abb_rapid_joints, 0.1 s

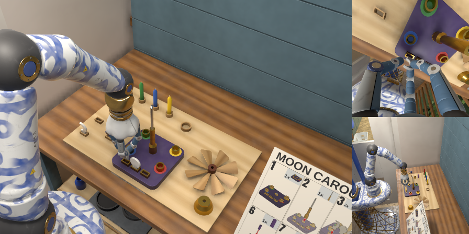R joints -24 11 -17 128 5 41 92, 397 44 98, 0 0 -100, 1 -100 0, 13, tips 0 -25 147, 7 5 146, -9 5 147. Torso joints 533. Camera -69 -437 921, 58 39 -72, 58 -81 3
MoveAbsJ [-23.7,11.2,-17.5,128.0,4.9,41.5,92.0], vmax, fine, tool0;
g_MoveTo 13.1;
Set_thumb [0.0,-25.0,146.7];
Set_index [7.4,4.6,146.4];
Set_middle [-8.7,4.9,146.7];
Set_torso [532.5];

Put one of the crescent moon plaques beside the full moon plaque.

MoveAbsJ [-21.3,11.9,-17.0,128.2,8.6,41.0,87.5], vmax, fine, tool0;
g_MoveTo 16.1;
Set_thumb [0.0,-24.7,146.8];
Set_index [-11.8,3.6,135.9];
Set_middle [10.1,2.5,136.7];
